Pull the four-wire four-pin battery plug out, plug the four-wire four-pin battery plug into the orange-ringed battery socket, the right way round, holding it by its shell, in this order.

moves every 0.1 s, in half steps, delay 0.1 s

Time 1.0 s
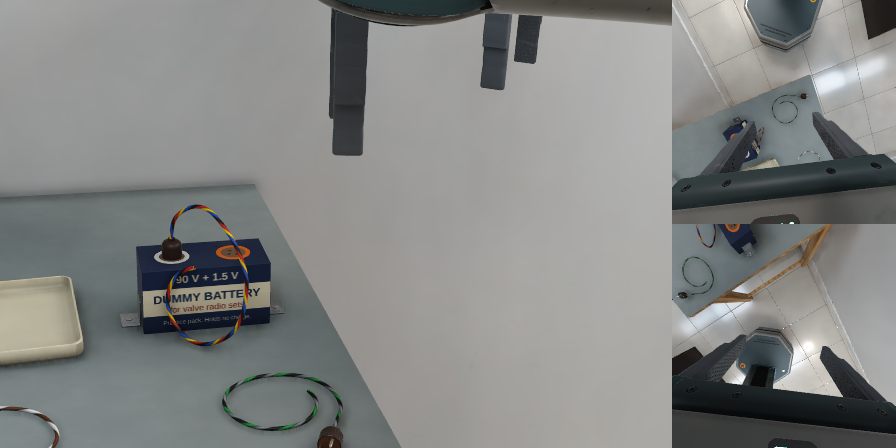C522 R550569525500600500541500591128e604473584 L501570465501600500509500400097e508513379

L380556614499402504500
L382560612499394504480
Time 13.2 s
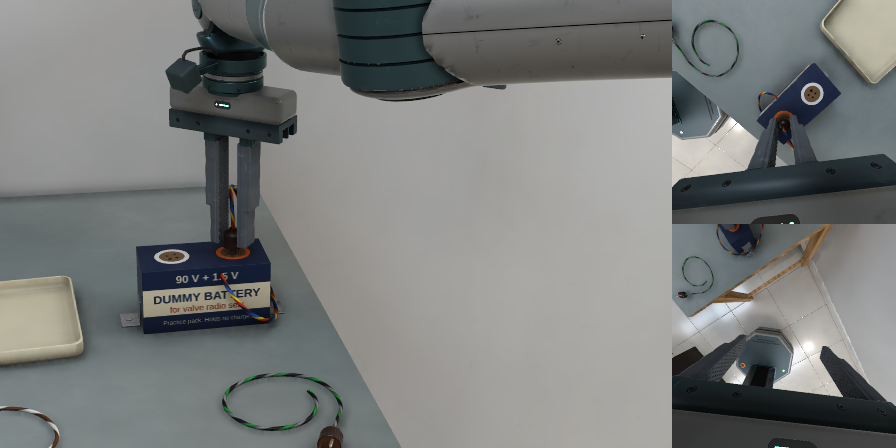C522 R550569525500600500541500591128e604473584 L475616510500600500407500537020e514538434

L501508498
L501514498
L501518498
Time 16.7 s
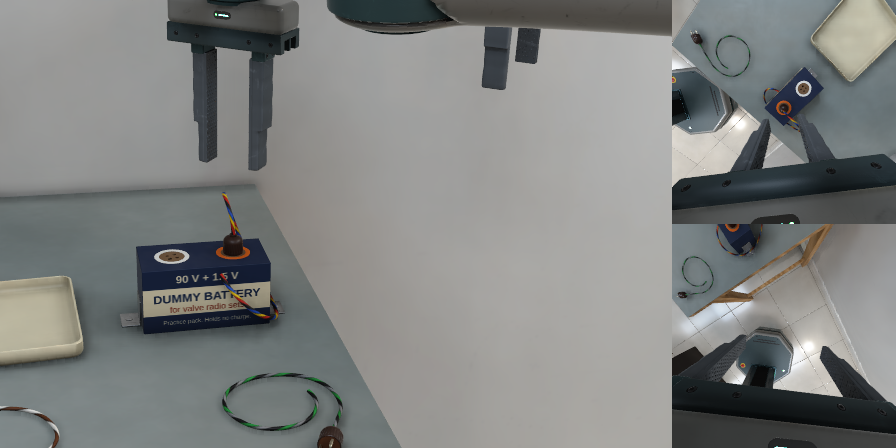C522 R550569525500600500541500591128e604473584 L475593510500600500407500537047e512526433

hold
hold
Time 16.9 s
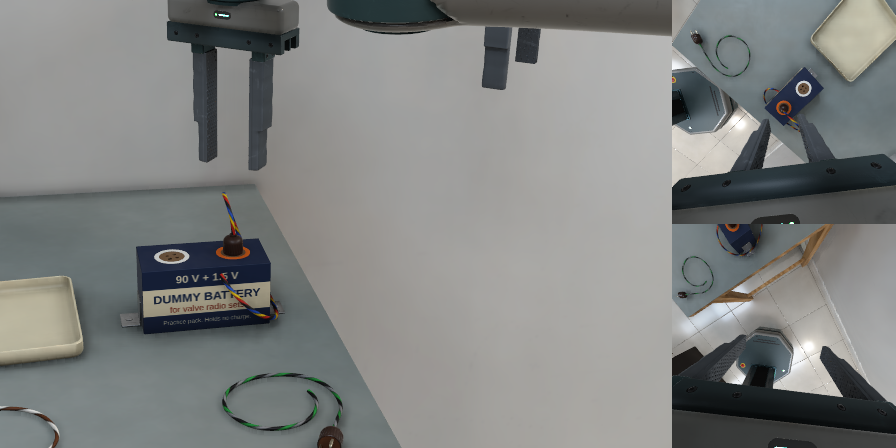C522 R550569525500600500541500591128e604473584 L475593510500600500407500537047e512526433

hold
hold
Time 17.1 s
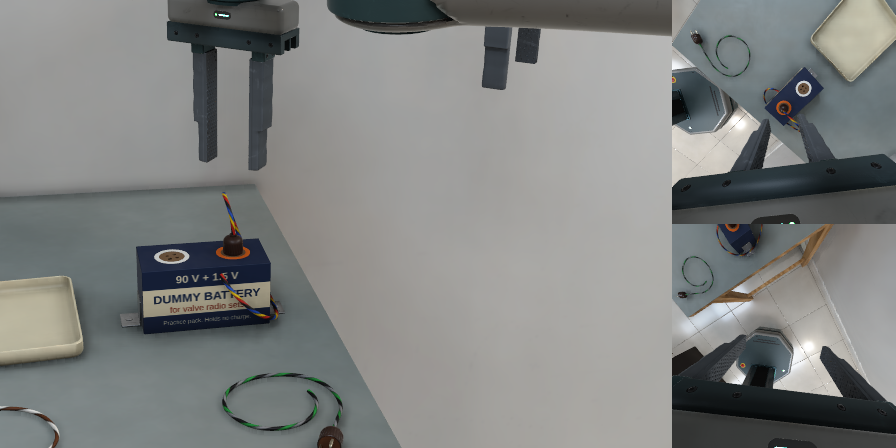C522 R550569525500600500541500591128e604473584 L475593510500600500407500537047e512526433

done
